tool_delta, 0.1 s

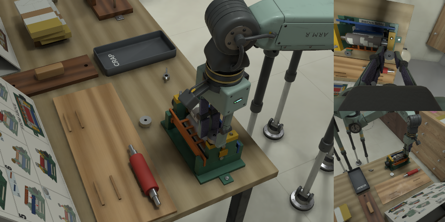R 106 613 539, 0 100 0, 56 0 -83, 25. Camera 1514, 2 72 70, 100 -2 0

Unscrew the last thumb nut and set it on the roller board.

R501499500500500446495
